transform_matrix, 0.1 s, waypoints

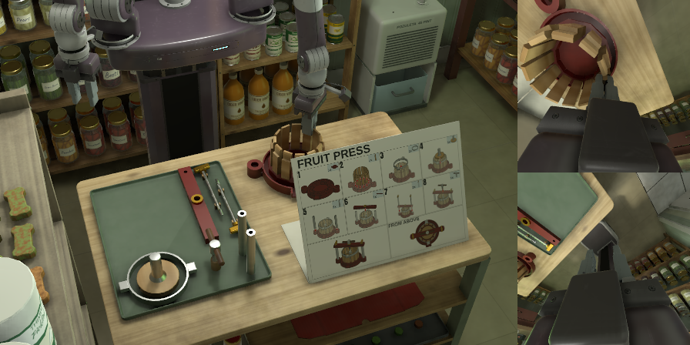R 251 -304 1136, 0 1 -100, -52 -85 -1, 34. L 375 243 994, 0 1 -100, -69 73 1, 7. Base. Camera 1648 -334 2173, -68 23 -69, 32 95 1
right matrix: 0.852 -0.524 0.003 0.251 -0.524 -0.852 0.007 -0.304 -0.001 -0.008 -1.000 1.136; gripper: 0.034
left matrix: -0.728 -0.685 -0.005 0.375 -0.685 0.728 0.011 0.243 -0.005 0.011 -1.000 0.994; gripper: 0.007
base: 0.000 0.000 0.000

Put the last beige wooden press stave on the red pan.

right matrix: 0.853 -0.521 0.004 0.251 -0.521 -0.853 0.007 -0.303 0.000 -0.008 -1.000 1.136
left matrix: -0.729 -0.685 -0.003 0.374 -0.685 0.729 0.012 0.242 -0.006 0.011 -1.000 0.991; gripper: 0.018
